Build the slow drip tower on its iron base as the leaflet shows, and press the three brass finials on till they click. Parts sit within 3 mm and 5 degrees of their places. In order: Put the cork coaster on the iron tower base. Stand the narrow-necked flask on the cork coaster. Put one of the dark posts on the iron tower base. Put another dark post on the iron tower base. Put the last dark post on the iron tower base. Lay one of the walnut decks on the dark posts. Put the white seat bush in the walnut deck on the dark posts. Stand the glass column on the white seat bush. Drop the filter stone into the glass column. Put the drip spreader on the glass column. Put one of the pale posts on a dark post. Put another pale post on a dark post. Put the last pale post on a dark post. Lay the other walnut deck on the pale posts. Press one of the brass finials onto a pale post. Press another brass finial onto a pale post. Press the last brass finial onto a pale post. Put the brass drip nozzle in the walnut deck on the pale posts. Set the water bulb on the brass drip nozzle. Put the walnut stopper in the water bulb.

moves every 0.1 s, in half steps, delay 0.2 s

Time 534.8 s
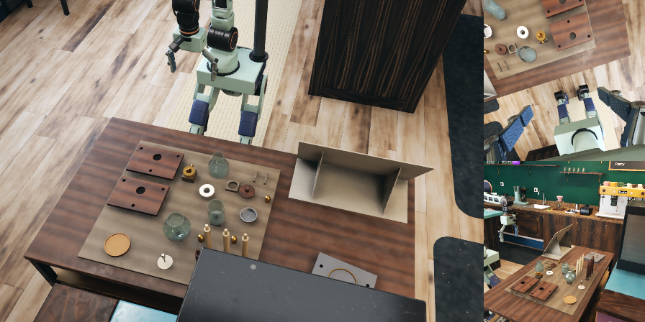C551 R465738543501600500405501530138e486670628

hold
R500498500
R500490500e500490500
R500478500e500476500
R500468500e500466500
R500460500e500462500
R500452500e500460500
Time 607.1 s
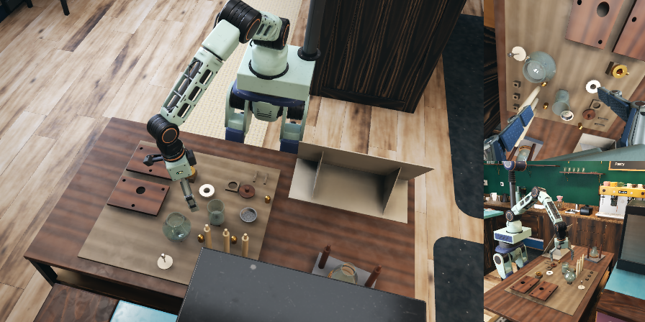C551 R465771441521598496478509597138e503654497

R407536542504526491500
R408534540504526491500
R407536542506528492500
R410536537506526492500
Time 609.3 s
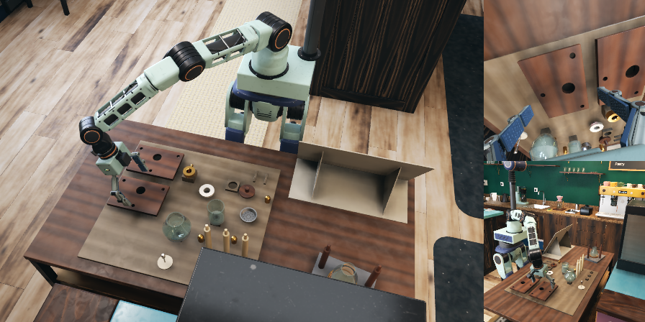C551 R416796460534593491526500597138e463698506

R500536500
R500526500
R500520500
R500512500
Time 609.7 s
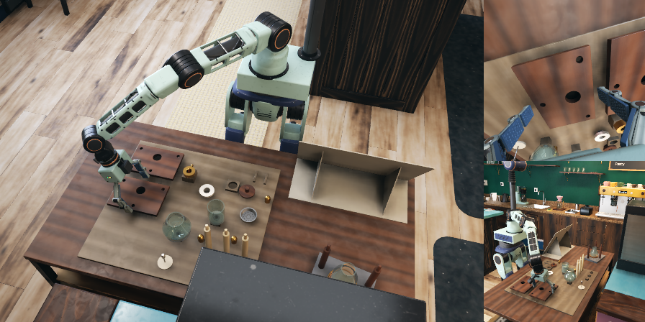C551 R416804460534593490526501597138e462704507

hold
hold
hold
R498500499500500500460
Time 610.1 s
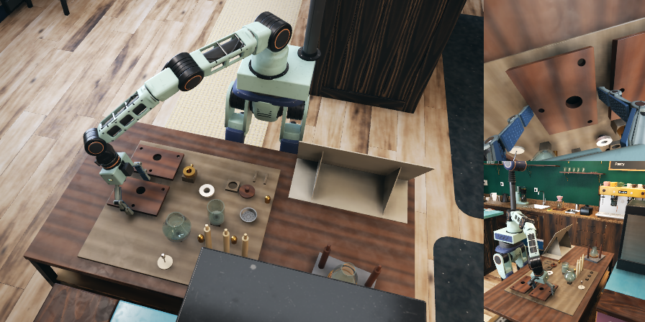C551 R416807460534593490526501597138e462705507

R500500500500500500460
R499500502500500500460
R500500500500500500460
R500500500500500500490
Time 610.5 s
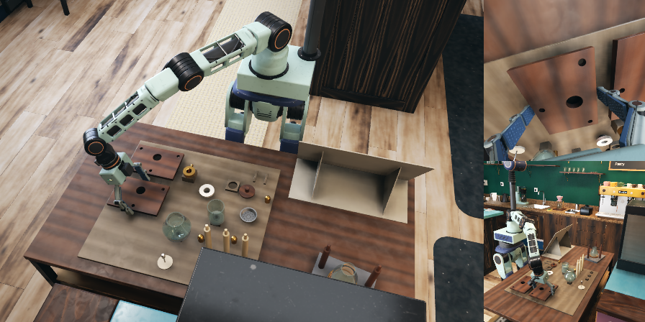C551 R416807460534593490526501597125e462705507

R500500500500500500490
R500500500500500500490
hold
hold
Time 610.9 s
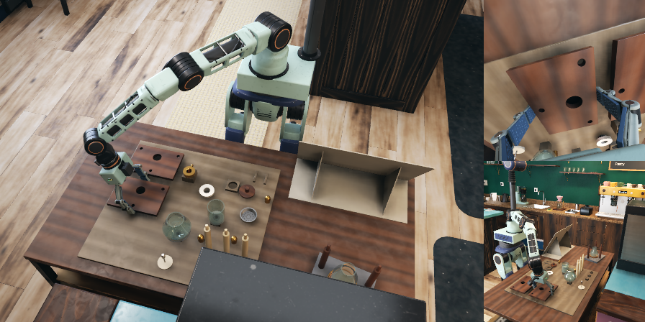C551 R416807460534593490526501597125e462705507

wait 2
R500486500
R500470500
R500442500e511458491
R500420500
R500410500
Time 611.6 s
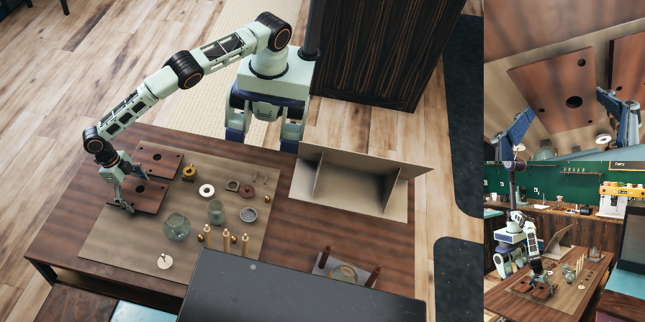C551 R416802460534593490526501596125e463699506

R502414501
R500438500
R500460500
R500482500
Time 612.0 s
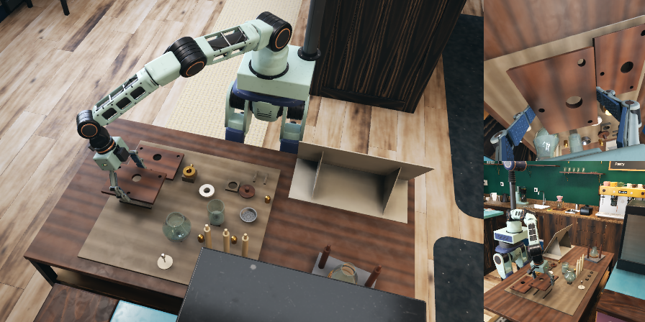C551 R416784460534594489526501597125e465688506

hold
hold
B500501500
B500505500
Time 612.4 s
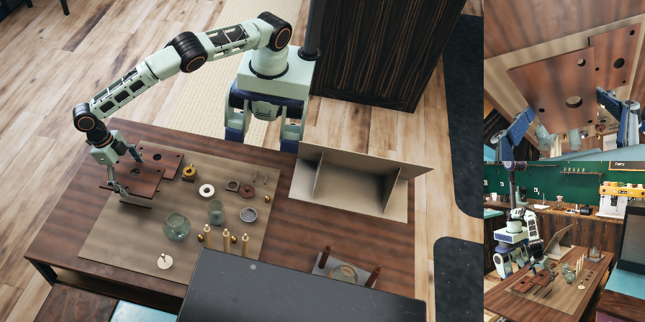C551 R416780460534593490526501597125e465687506

B499512500
B499520499
R502498501 B498526499
B498529499
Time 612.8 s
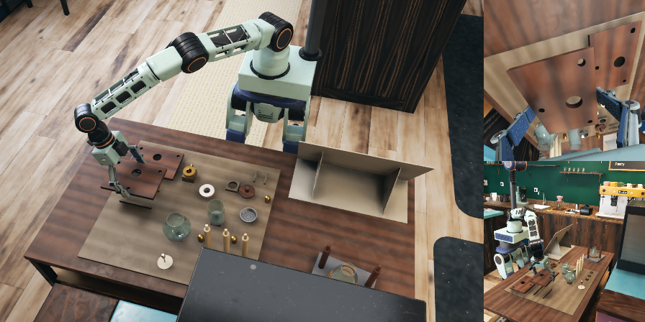C551 R418780459535593490526501597125e468687506

B498529499
B499525499
B499519499
B499512500
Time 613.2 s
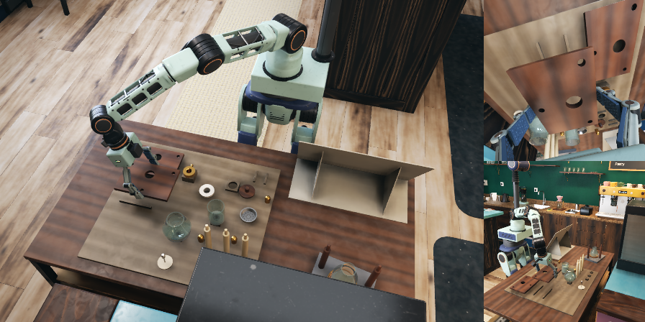C551 R431780457534593490526501596125e482687503

hold
hold
hold
hold
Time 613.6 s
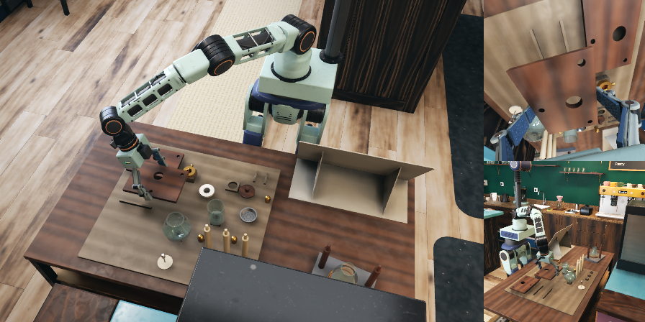C551 R436780457534593490526501596125e485687503

hold
R503486500
R507474497
R517468490
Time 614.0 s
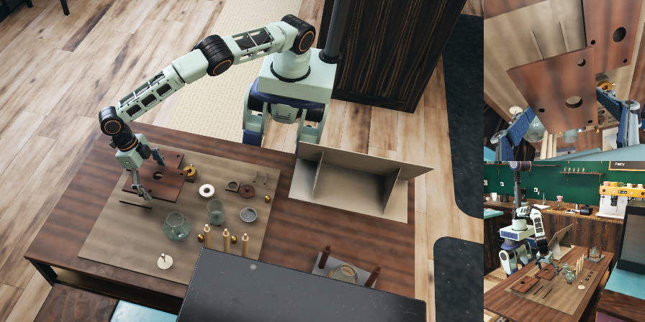C551 R435780457534593490526501596125e485686503

R532470483
R554472469500502500500
R573472459500504500500
R585472452
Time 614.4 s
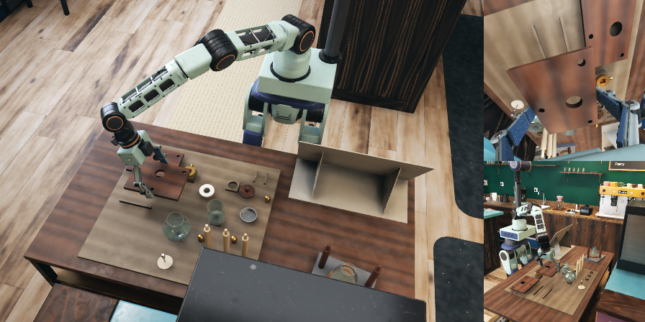C551 R441774454534593489527501596125e491677500

R589474450501502498500
R589474450501504498500
R590474448500504500500
R589474450
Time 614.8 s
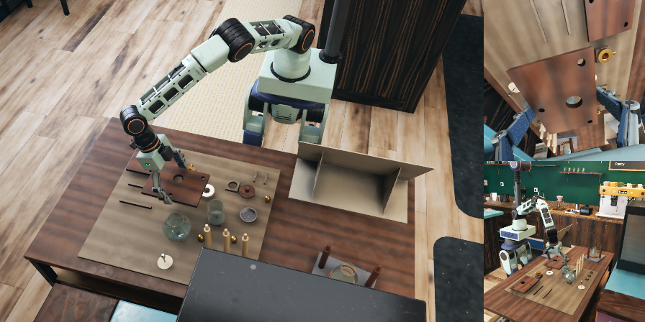C551 R460768443534593489529501596125e504666496

R592474450498502499500
R589476450498504499500
R590478448500504500500
R592482450
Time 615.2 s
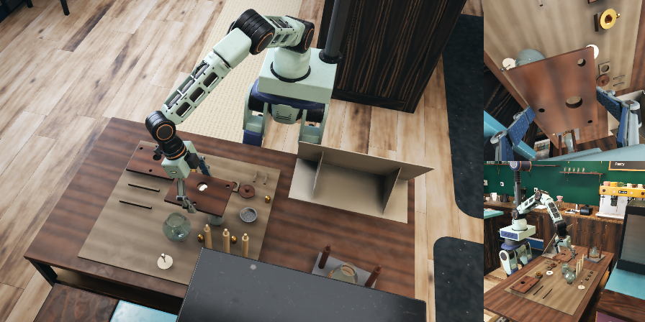C551 R480763432534593488532501595125e516658494

R592486450500502500500e555488488
R593486448498504499500e554492486
R590488448498504499500
R591492447
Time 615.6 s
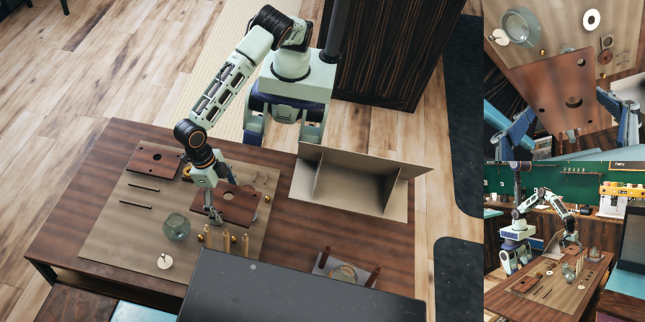C551 R501759421533594487534501594125e529655491

R593494448498502499500
R593498448500504500500
R592500450500504500500
R593504448
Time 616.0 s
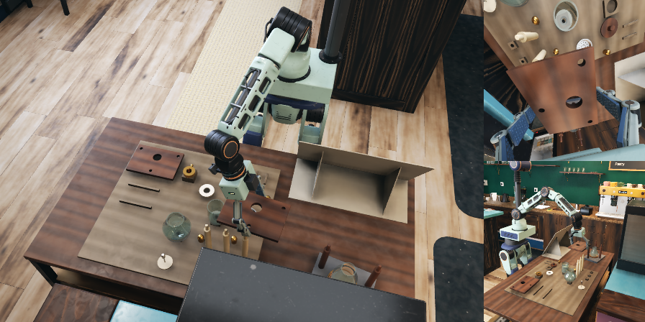C551 R521758409533593486536501593125e538656488

R593506448497502500500
R593508448497504500500
R594508446498504499500
R593510448498504499500
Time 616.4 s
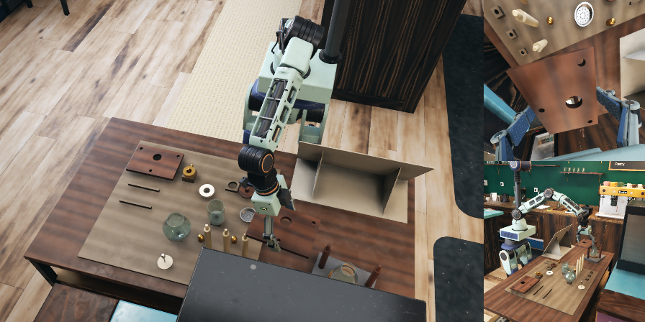C551 R539759399533593486538500592125e545659485

R593512448
R592512450497502500500
R589512450497504500500
R584510454498504499500
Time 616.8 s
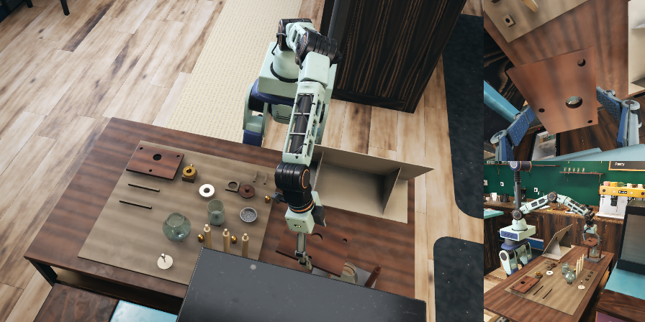C551 R562762387532593485541500591125e556671478

R572510460
R546514473
R526518484498502499500
R514520490
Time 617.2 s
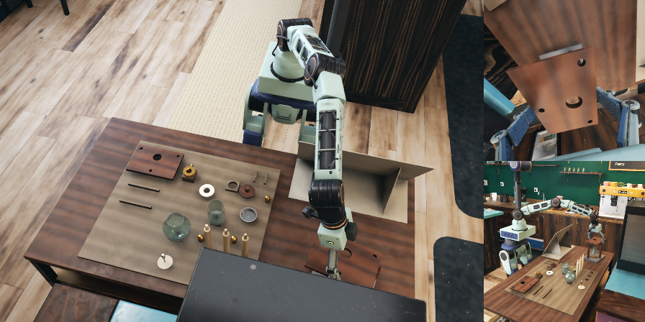C551 R579764377532594485543500590125e561684474

R508520496498500499500
R504514498
hold
hold
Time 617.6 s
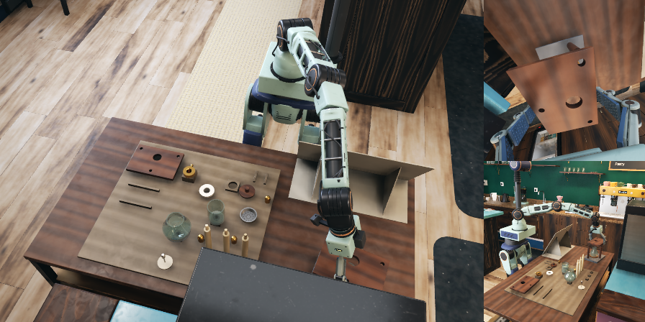C551 R582769376532593484543501590125e562687473

hold
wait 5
R497496500
hold
hold
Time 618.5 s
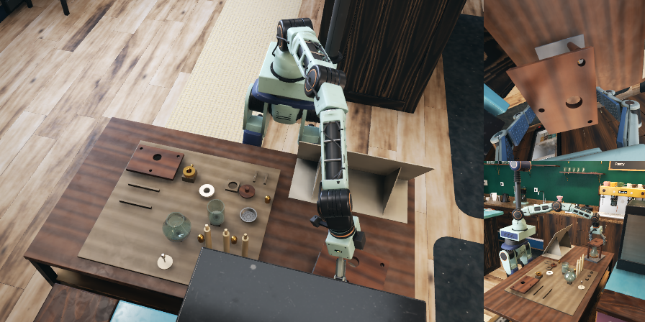C551 R582769376532593484543501590125e562687473

hold
R502500501
R501502506502500501500
R503504507503500500500
R503506507
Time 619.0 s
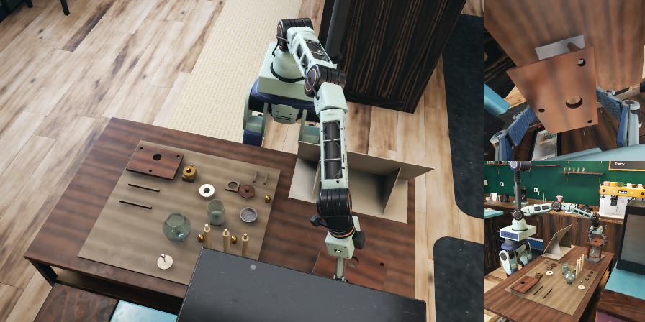C551 R582769376532593484543501590125e562687473

R501510506
R500510503
R500510500
R500510500
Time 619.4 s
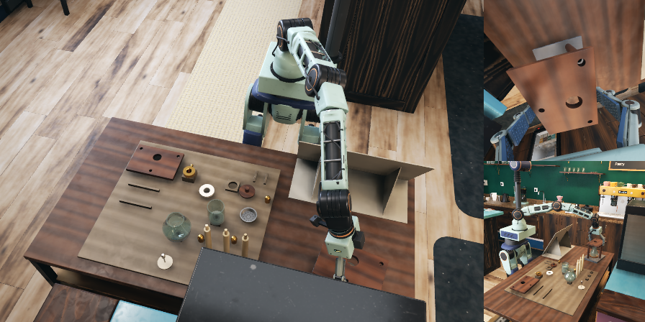C551 R582771377532593485543500590125e562687473

R500510500
R500508500
R500508500
R500510500
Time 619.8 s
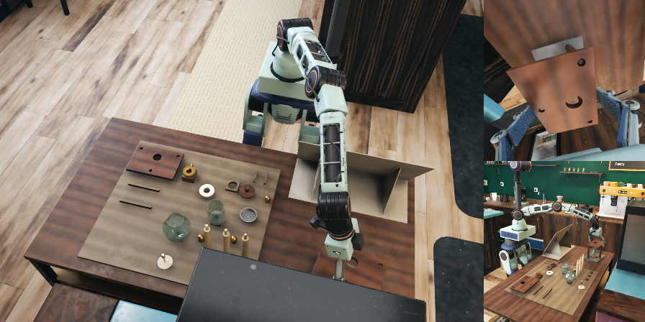C551 R582774377532593485543500590125e562688473

R500510500
R500510500
R499510502
R499510502
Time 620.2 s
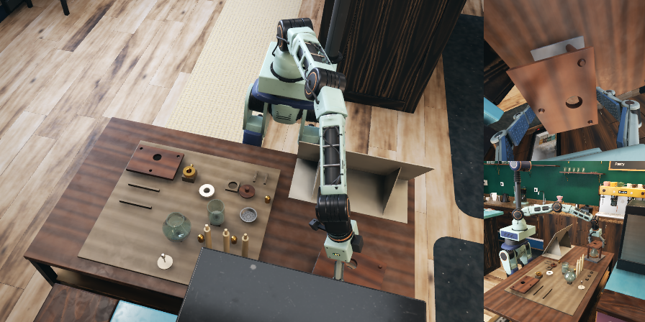C551 R582776377532593485543500590125e562690473

R500508500
hold
R498500499
hold
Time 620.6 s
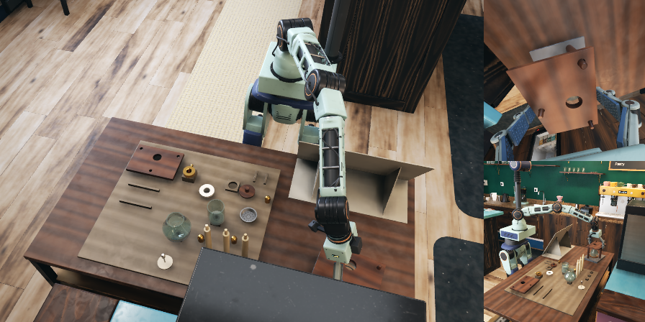C551 R582778377532593485543500590125e562690473

R500500500
R502502501500500500513
hold
hold
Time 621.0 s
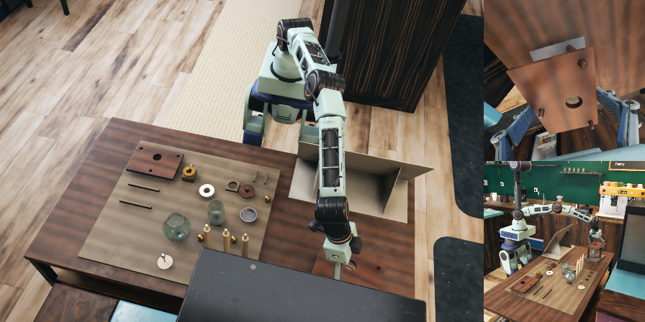C551 R582778377533593485543499590127e562691473

hold
hold
hold
R498486499
R498470499
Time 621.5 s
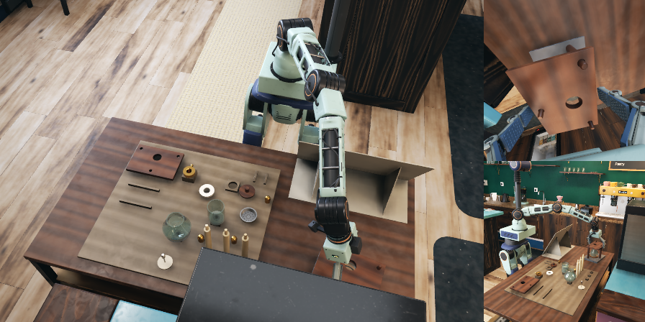C551 R582778377532593485543500590138e562691473

R500444500
R498426503
R489416509
R477422518502498501460e502446518
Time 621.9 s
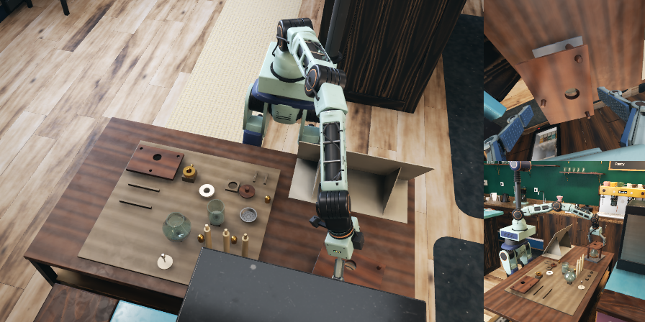C551 R582767377533593485543500590138e562684474

R464440531502492504460
R454462541501484508460
R436484553499478512460
R423498564499474512460
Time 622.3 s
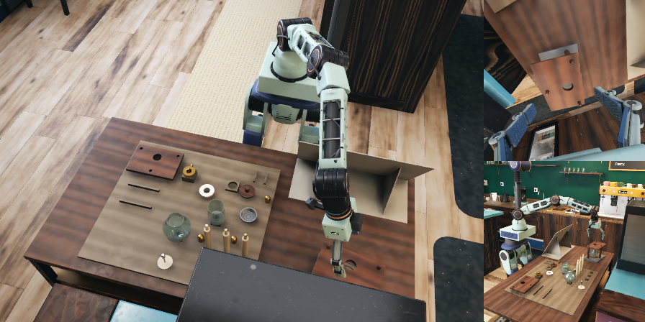C551 R575754383530594487538501593115e562671479

R417508569499474512473
R416512568501476513500
R419514570501476513500
R420514568501476513500
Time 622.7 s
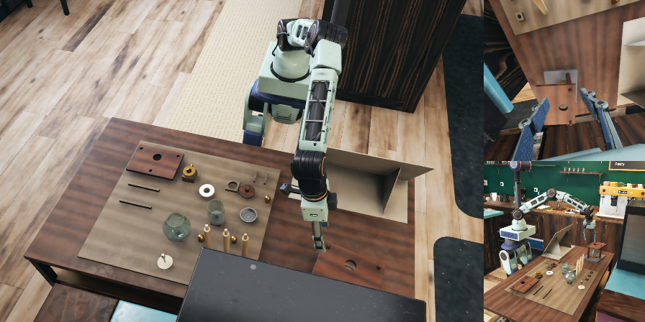C551 R557755398524596490519506598074e558658486

R417516569501476513500
R418518567501476513500
R418520567501476513500
R421520567499476512500
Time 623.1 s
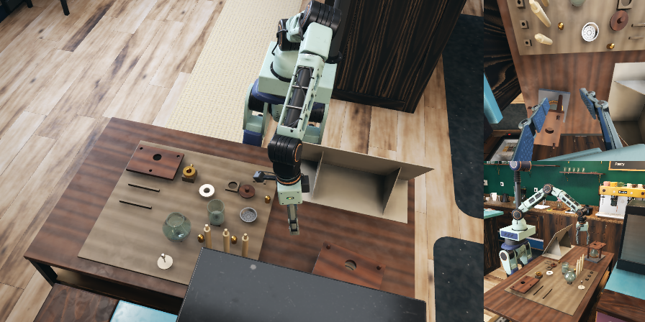C551 R539759413517598492500508600074e553649492

R421522567499476512500
R420526568501476513500
R421528567501476513500e482486515
R421528567500476514500
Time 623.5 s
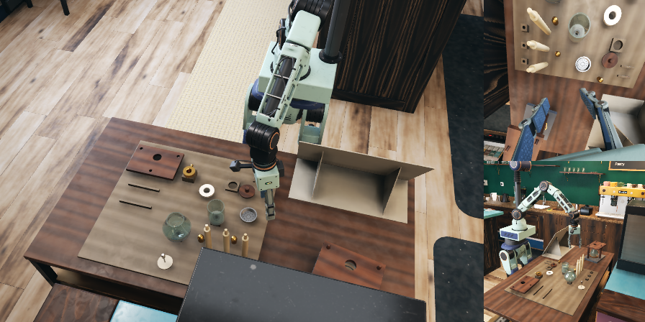C551 R522764428509599493480508598074e547644497

R421528567498476513500
R422532565499476512500
R423532564501476513500
R425532565501476513500
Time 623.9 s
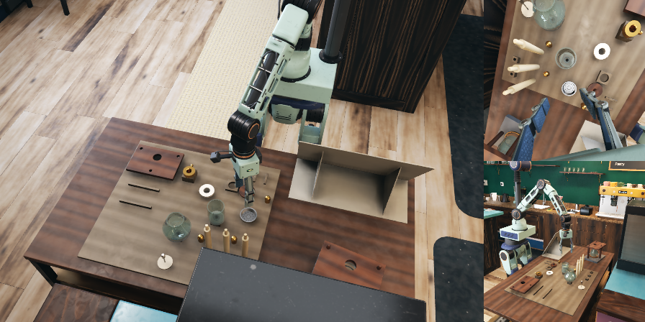C551 R504770443501600492462507592074e541641500

R424534566499476512500
R423534564499476512500
R429538560499476512500
R438542554499478512500
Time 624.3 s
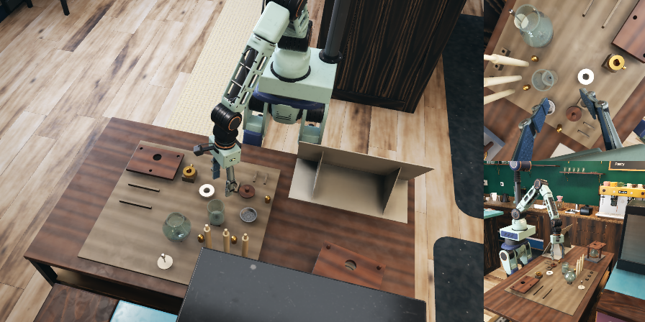C551 R487778457493599491444504583074e531641503

R454548541499486509500
R472552526499492504500
R486546512
R495532504
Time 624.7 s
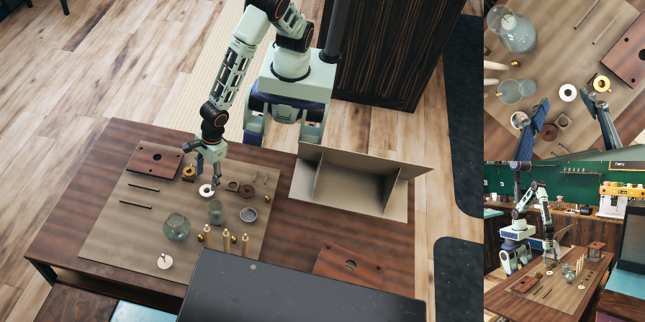C551 R477789466489599489434501576074e519645504

R499516502
R500504500
hold
hold
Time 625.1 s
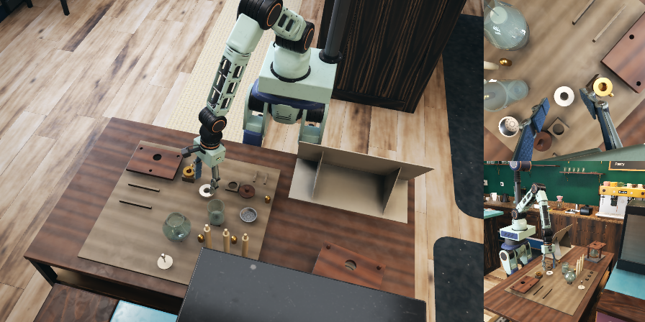C551 R476793467489599489434501576074e517648503

hold
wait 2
R501512498
R502524497499500502500
R501530496
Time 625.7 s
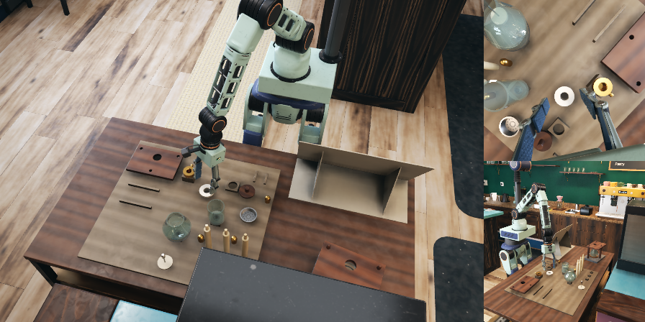C551 R476794466488599489435501576074e516648502

R501532498
R500528500
R500524500
R500512500
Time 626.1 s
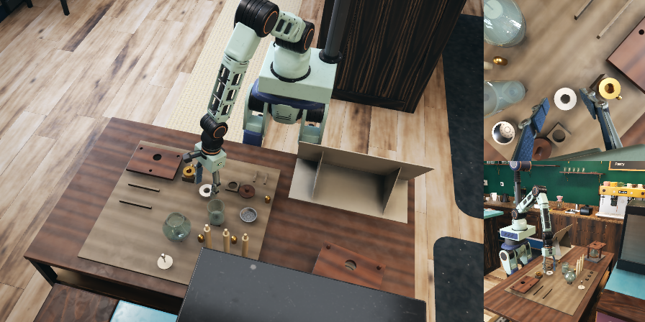C551 R476800466488599489435501576074e514652500

hold
R500500500
hold
R500500500500500500460
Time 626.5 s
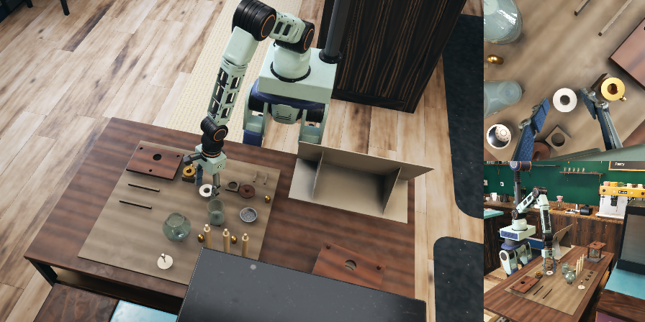C551 R476802466488599488435501576074e513654499

R500500500500500500460
R500500500500500500460
R500500500500500500460
R500500500500500500460
R500500500500500500490
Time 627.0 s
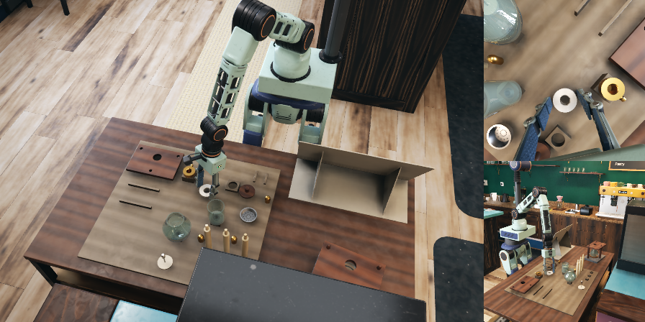C551 R476802466488599488435501576055e513654499

R500500500500500500490
R500500500500500500490
hold
hold
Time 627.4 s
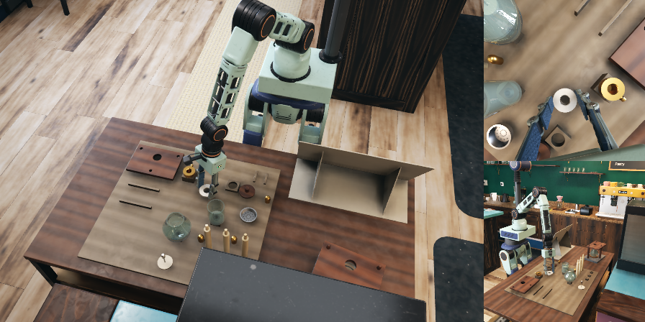C551 R476802466488599488435501576052e513654499

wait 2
R501488498
R504470498
R513448492
R524432480500496500500
R543428464500492500500
